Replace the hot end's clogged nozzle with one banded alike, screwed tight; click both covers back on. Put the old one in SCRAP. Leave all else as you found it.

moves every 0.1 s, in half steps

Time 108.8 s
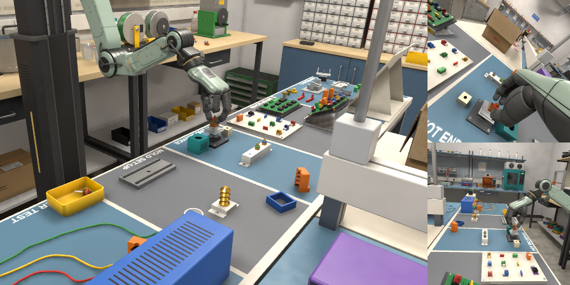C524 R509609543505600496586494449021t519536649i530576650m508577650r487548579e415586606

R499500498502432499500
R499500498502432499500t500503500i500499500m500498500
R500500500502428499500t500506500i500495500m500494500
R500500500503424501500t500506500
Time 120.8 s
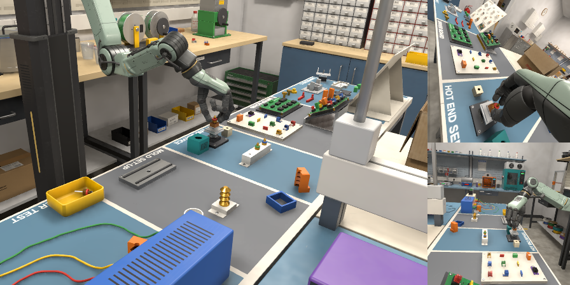C524 R509609543506600500599494516016t519538648i531573650m508574650r487548580e419581594

R502500499501422502500t500503500i500495500m500496500
R500500500503422501500t500503500i500495500m500496500
R499498498503424501500t500503500i500495500m500496500
R499498498503430501500t500498500i500495500m500495500
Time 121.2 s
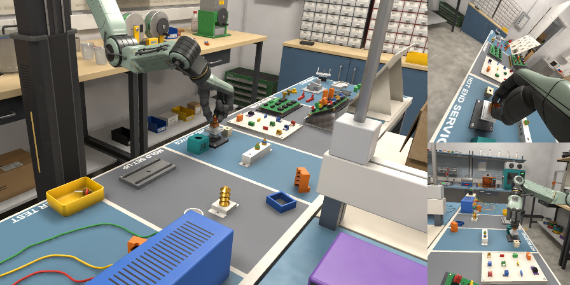C524 R509610543505600504574494567009t520541649i531569650m508569650r487548580e428569581

R502498499503436501500i500499500m500498500
R503498501500440500500t500504499i499498499m500499499r500500499
R500498500500462500500t501511497i498496498m500498498r500500497
R498498501501494502500t501515496i498493497m499496497r500500496
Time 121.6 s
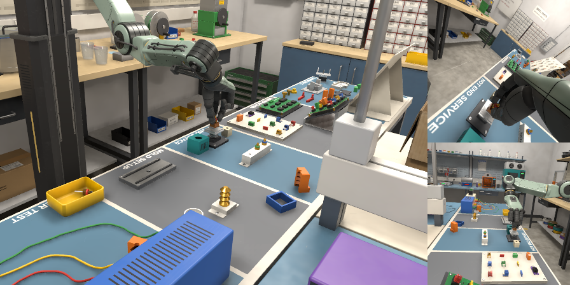C524 R509610543503600506547493588007t520541648i531568650m508567649r487548578e438557573

R498498501500526500500
R498498501500548500500m500496498r500500496
R499498503500560500500
R501498502500566500500r500500497
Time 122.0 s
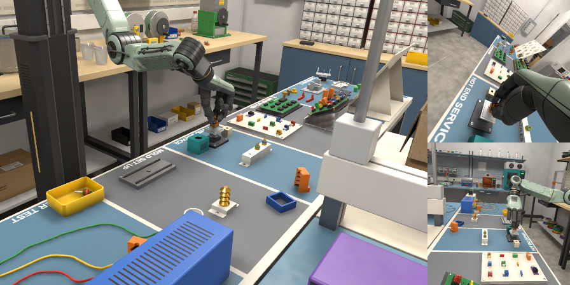C524 R509610543504600504576494565006t518542648i531567649m508567648r487548573e431566578

R501498502500572500500t503512497r500501497
R499498503500578500500
R499498503499578498500r500501497
R501500502499576498500
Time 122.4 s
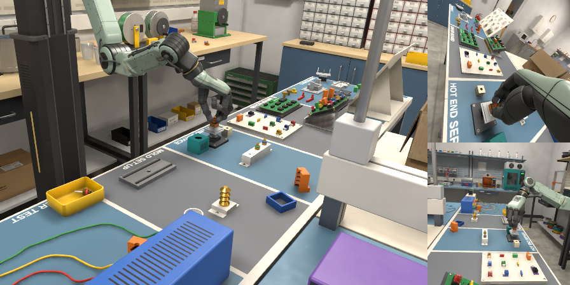C524 R509610543506600501599494512006t518542648i531567649m508567649r487549570e420579591

R501500502498574501500m499495498r500501498
R501498502498572501500
R503500501500568500500
R503500501500568500500t504512496r500502499
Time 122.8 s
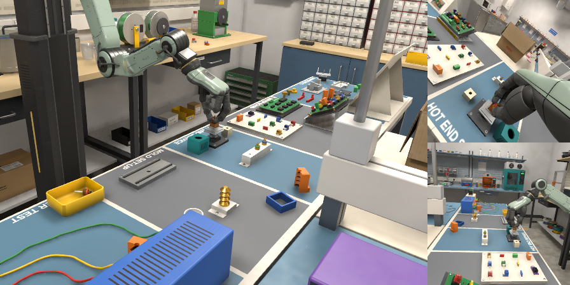C524 R509610543506600499591494459005t518542648i531567649m508567648r487550569e415585603

R503498501498568501500
R503500501498568501500
R503500501498570501500
R502498499499570503500
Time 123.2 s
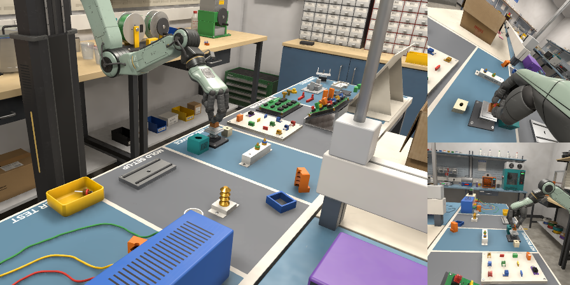C524 R509610544504600496558494419005t519542648i531567650m508567648r487552568e416586609

R502500499499570503500
R502500499499572503500
R502500499499576503500
R502500499499578503500
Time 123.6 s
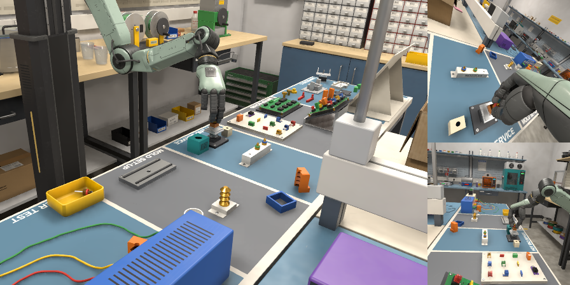C524 R509610544502600494506494400005t519542648i531567650m508566648r487552568e426583611

R502498499501580502500
R502498499501584502500
R501498497500574504500t502507498i499496499m500498499
R502498499500544504500t500501500i500499500m500499500
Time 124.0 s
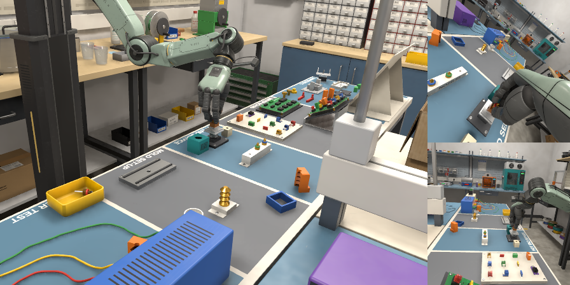C524 R509610543498600494452494412006t519542648i531567650m508567648r487552568e441573607

R499498498501518504500t500499500i500501500m500501500
hold
Rt501500500i500502500m500501500
Rt501500500i500502500m500502500
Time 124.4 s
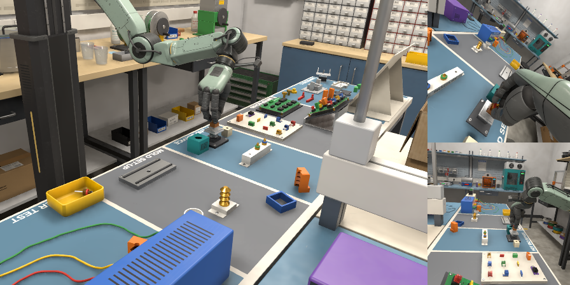C524 R509609543497600495449494414010t518539649i531569650m508568648r487552568e444570606

R500500500500500500500t501497499i500504500m500504500
Rt501496499i500506500m500506500r500498505
Rt501496500i500506500m500506501r500497508
Rt500499500r500497508
